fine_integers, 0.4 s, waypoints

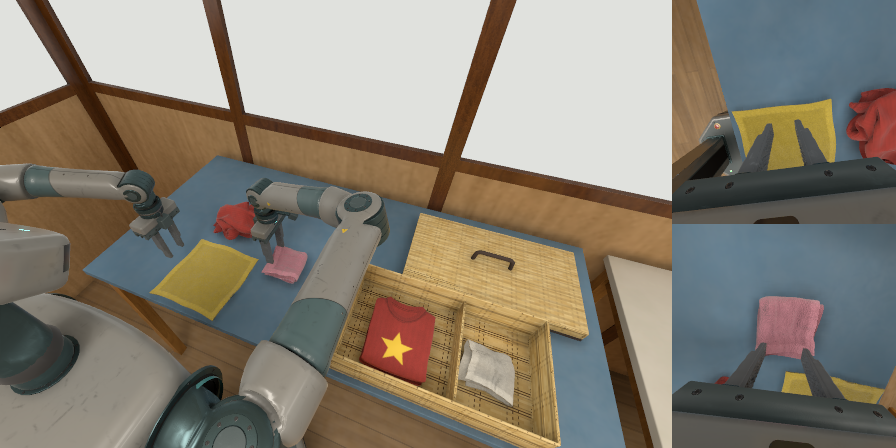R 586 63 845, 0 0 -100, -100 -3 0, 65. L 448 355 882, 0 0 -100, 100 0 0, 40. Base. Camera 63 -366 1658, 64 26 -72, 38 -93 1
58617,6325,84508,-22545,21806,12,6494,44799,35537,88189,22186,22210,37,3989,0,0,0

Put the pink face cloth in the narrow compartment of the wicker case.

58624,6327,80977,-22550,21804,12,6494,44809,35539,88190,22190,22203,37,3989,4,5,2
